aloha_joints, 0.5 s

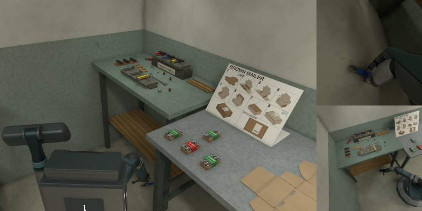R joints 18 83 72 -16 -19, 678 -196 15, 2 -21 -98, 100 -5 4, 1, tips 13 36 124, 16 58 125, 6 45 63. Torso joints 36. Base. Camera -716 -226 1536, 87 -2 -50, 1 -100 4
[0.313, 1.449, 1.258, -0.276, -0.329, 0.01, 0.013, 0.036, 0.124, 0.016, 0.058, 0.125, 0.006, 0.045, 0.063, 0.036, 0.000, 0.000, 0.000]

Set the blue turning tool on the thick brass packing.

[0.317, 1.452, 1.248, -0.257, -0.267, 0.00, 0.018, 0.050, 0.119, 0.018, 0.045, 0.120, 0.006, 0.045, 0.063, 0.036, 0.000, 0.000, 0.001]
